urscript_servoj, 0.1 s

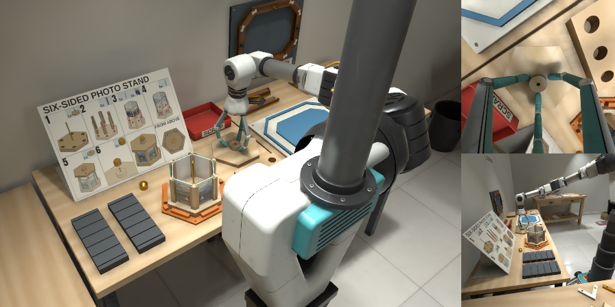R joints 61 43 -67 46 -107 77 63, 638 -412 30, 0 0 -100, -46 89 0, 49, tips 0 -31 199, 27 16 200, -27 15 199. Torso joints 457. Camera -220 324 937, 59 -49 -64, -62 -78 3
servoj([1.0664, 0.7580, -1.1626, 0.8060, -1.8673, 1.3457, 1.0959])
rq_move(183)
set_thumb([0.000, -0.031, 0.199])
set_index([0.027, 0.016, 0.200])
set_middle([-0.027, 0.015, 0.199])
set_torso([0.457])

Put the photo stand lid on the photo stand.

servoj([1.0662, 0.7583, -1.1627, 0.8069, -1.8676, 1.3454, 1.0969])
rq_move(191)
set_thumb([0.000, -0.027, 0.199])
set_index([0.023, 0.013, 0.200])
set_middle([-0.023, 0.013, 0.199])
